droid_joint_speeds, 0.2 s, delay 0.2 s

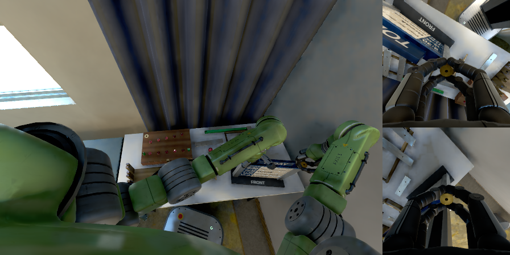R joints 25 -19 95 24 137 123 -134, 467 -376 231, 0 0 -100, -41 -91 0, 0, tips 19 -6 146, 18 5 146, -18 7 145, -18 -6 144. L joints -45 -4 76 32 47 -130 50, 408 -133 232, 0 0 -100, -75 67 0, 0, tips 19 9 146, 18 -6 146, -18 -8 146, -18 7 145. Torso joints 829. Base. Camera 99 19 883, 52 17 -84, 31 -95 0

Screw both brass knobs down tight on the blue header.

[-0.01, 0.03, -0.30, 0.41, -0.16, 0.20, 1.93, 1.00, 0.000, 0.021, -0.016, 0.000, -0.032, -0.026, 0.000, -0.037, -0.026, 0.000, 0.034, -0.026, 0.00, 0.00, 0.00, 0.00, 0.00, 0.00, 0.00, 1.00, 0.000, -0.018, -0.003, 0.000, 0.020, -0.010, 0.000, 0.028, -0.008, 0.000, -0.020, -0.010, 0.000, 0.000, 0.000, 0.00]
